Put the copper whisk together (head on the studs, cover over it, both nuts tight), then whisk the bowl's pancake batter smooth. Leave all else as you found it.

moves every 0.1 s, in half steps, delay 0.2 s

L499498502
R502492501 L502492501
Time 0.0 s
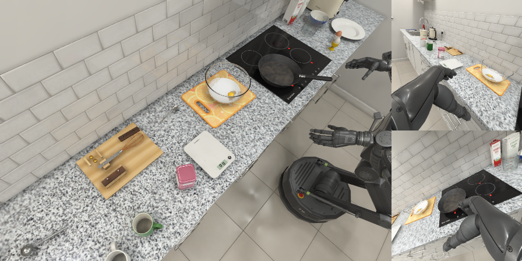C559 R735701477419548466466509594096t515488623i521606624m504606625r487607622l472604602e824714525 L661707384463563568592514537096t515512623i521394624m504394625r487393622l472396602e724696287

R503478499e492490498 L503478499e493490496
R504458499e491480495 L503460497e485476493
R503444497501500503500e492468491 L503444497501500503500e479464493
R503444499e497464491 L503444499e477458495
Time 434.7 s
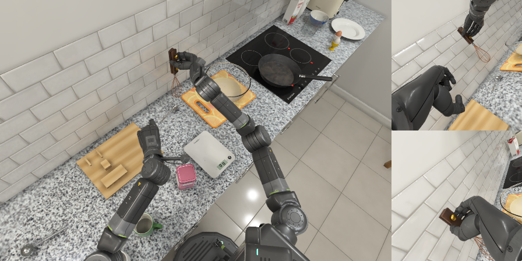C559 R493665434413524543544500590021t514528624i521565625m504565625r487564620l472562609e581701364 L475698364486582555520557420018t517476607i517430608m506456574r490460566l479461559e450697251

B500504502
B499507503
B499508503
B499509504
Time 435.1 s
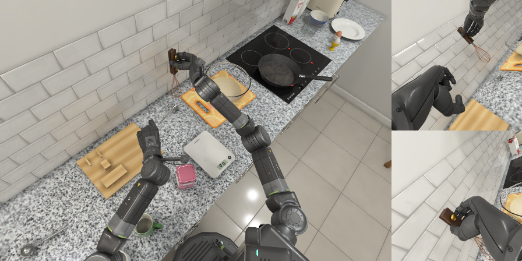C559 R492666434413524542543500590021t514528624i521565625m504565625r487564620l472562609e579701363 L474698363486582555520557420018t517476607i517430608m506456574r490460566l479461559e448697249

B500510504
B500510504
B499510504
B499510504
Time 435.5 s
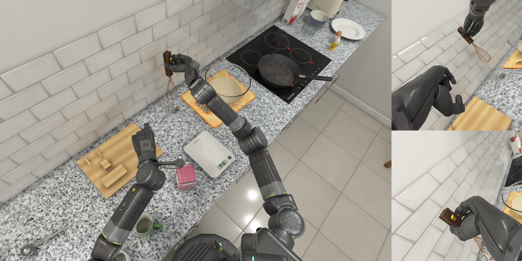C559 R487665429412524541542500591021t514528624i521565625m504565625r487564620l472562609e575701360 L470698359485582555521557421018t517476607i517430608m506456574r490460566l479461559e446697245

B499509504
B500507503
B500506502
B500504502
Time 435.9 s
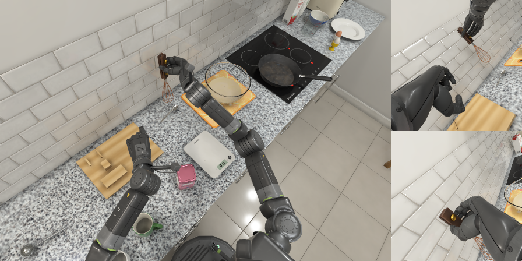C559 R482665425412524540541500591021t514528624i521565625m504565625r487564620l472562609e572701358 L466698354485582555522557421018t517476607i517430608m506456574r490460566l479461559e443697241

B500502501
Rt506536484i500479492r500496499
hold
hold
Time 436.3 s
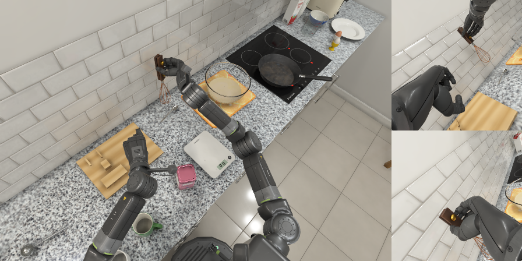C559 R480665424412524540541500591021t514528624i521565625m504565625r487564621l472562609e570701357 L464698353484582555522557421018t517476607i517430608m506456574r490460566l479461559e442697240

hold
hold
R486516472502492488500 L469504478500504500500
R472534449505484477500 L440510458498508499500
